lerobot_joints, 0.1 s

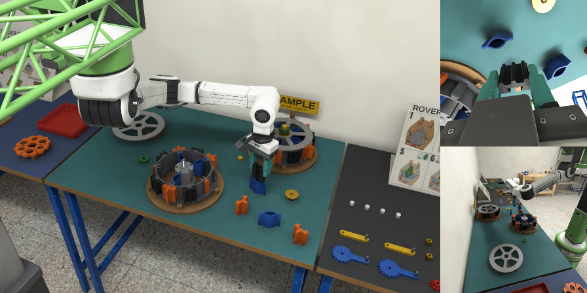R joints -17 65 91 101 -65 -93 -62, 674 -271 146, 1 0 -100, -36 -93 0, 45. Torso joints 538. Base. Camera -287 -543 984, 73 32 -60, 40 -92 0
{"j1.pos": -16.6, "j2.pos": 65.5, "j3.pos": 90.7, "j4.pos": 100.6, "j5.pos": -65.3, "j6.pos": -93.4, "j7.pos": -62.1, "grip.pos": 48, "t1.pos": 537.7, "forward.pos": 0.0, "left.pos": 0.0, "turn_left.pos": 0.0}

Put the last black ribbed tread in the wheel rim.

{"j1.pos": -27.3, "j2.pos": 69.4, "j3.pos": 95.4, "j4.pos": 108.2, "j5.pos": -68.8, "j6.pos": -91.4, "j7.pos": -39.4, "grip.pos": 35, "t1.pos": 537.2, "forward.pos": 0.0, "left.pos": 0.0, "turn_left.pos": 0.0}
